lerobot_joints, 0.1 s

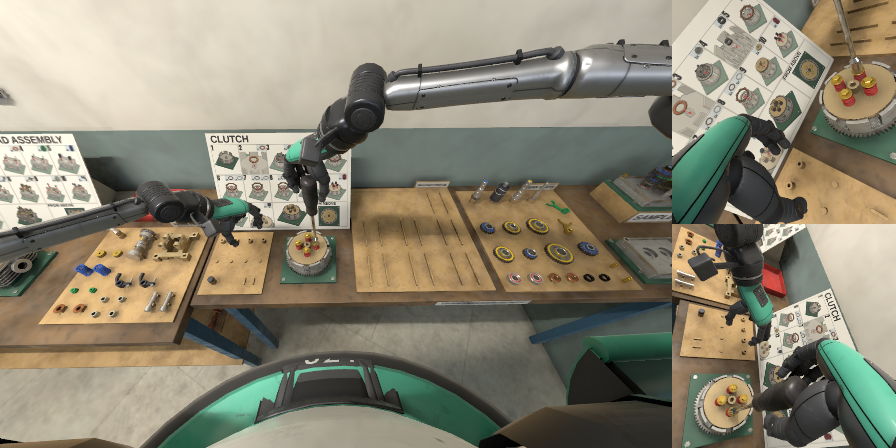R joints 107 34 -107 111 84 -45 27, 423 33 277, 0 -2 -100, 57 82 -1, 45, tips 15 17 124, 21 77 125, 4 77 125, -13 78 122, -27 79 109. L joints 63 70 -86 111 68 -37 10, 446 216 114, -1 0 -100, -80 60 1, 60, tips 15 -9 124, 23 -84 126, 6 -84 125, -10 -41 66, -21 -39 59. Torso joints 411. Base. Head -3 51. Camera 79 -4 595, 62 -3 -78, -5 -100 0
{"right_j1.pos": 107.1, "right_j2.pos": 34.0, "right_j3.pos": -106.5, "right_j4.pos": 111.5, "right_j5.pos": 84.2, "right_j6.pos": -45.2, "right_j7.pos": 26.7, "right_grip.pos": 47, "right_thumb_x.pos": 14.8, "right_thumb_y.pos": 16.8, "right_thumb_z.pos": 124.3, "right_index_x.pos": 21.3, "right_index_y.pos": 77.1, "right_index_z.pos": 125.4, "right_middle_x.pos": 4.0, "right_middle_y.pos": 77.3, "right_middle_z.pos": 125.1, "right_ring_x.pos": -12.8, "right_ring_y.pos": 78.0, "right_ring_z.pos": 121.5, "right_little_x.pos": -27.1, "right_little_y.pos": 79.4, "right_little_z.pos": 109.5, "left_j1.pos": 63.2, "left_j2.pos": 69.8, "left_j3.pos": -85.8, "left_j4.pos": 111.0, "left_j5.pos": 67.8, "left_j6.pos": -37.4, "left_j7.pos": 9.9, "left_grip.pos": 63, "left_thumb_x.pos": 14.9, "left_thumb_y.pos": -9.2, "left_thumb_z.pos": 124.4, "left_index_x.pos": 23.2, "left_index_y.pos": -84.3, "left_index_z.pos": 125.8, "left_middle_x.pos": 6.4, "left_middle_y.pos": -84.1, "left_middle_z.pos": 125.0, "left_ring_x.pos": -9.6, "left_ring_y.pos": -40.5, "left_ring_z.pos": 65.6, "left_little_x.pos": -21.5, "left_little_y.pos": -38.6, "left_little_z.pos": 59.4, "t1.pos": 410.8, "forward.pos": 0.0, "left.pos": 0.0, "turn_left.pos": 0.0, "pan.pos": -2.9, "tilt.pos": 50.9}

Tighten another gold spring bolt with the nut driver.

{"right_j1.pos": 99.3, "right_j2.pos": 34.6, "right_j3.pos": -99.1, "right_j4.pos": 104.0, "right_j5.pos": 102.2, "right_j6.pos": -48.4, "right_j7.pos": -10.1, "right_grip.pos": 46, "right_thumb_x.pos": 14.9, "right_thumb_y.pos": 19.2, "right_thumb_z.pos": 124.3, "right_index_x.pos": 21.3, "right_index_y.pos": 74.6, "right_index_z.pos": 125.4, "right_middle_x.pos": 4.0, "right_middle_y.pos": 75.3, "right_middle_z.pos": 125.1, "right_ring_x.pos": -12.8, "right_ring_y.pos": 76.1, "right_ring_z.pos": 121.6, "right_little_x.pos": -27.0, "right_little_y.pos": 78.0, "right_little_z.pos": 109.5, "left_j1.pos": 63.2, "left_j2.pos": 69.8, "left_j3.pos": -85.8, "left_j4.pos": 111.0, "left_j5.pos": 67.8, "left_j6.pos": -37.4, "left_j7.pos": 9.8, "left_grip.pos": 63, "left_thumb_x.pos": 15.0, "left_thumb_y.pos": -8.8, "left_thumb_z.pos": 124.3, "left_index_x.pos": 23.2, "left_index_y.pos": -84.4, "left_index_z.pos": 125.7, "left_middle_x.pos": 6.4, "left_middle_y.pos": -83.9, "left_middle_z.pos": 125.1, "left_ring_x.pos": -9.6, "left_ring_y.pos": -40.3, "left_ring_z.pos": 65.8, "left_little_x.pos": -21.4, "left_little_y.pos": -39.1, "left_little_z.pos": 59.2, "t1.pos": 410.6, "forward.pos": 0.1, "left.pos": 0.1, "turn_left.pos": 0.0, "pan.pos": -3.0, "tilt.pos": 50.8}
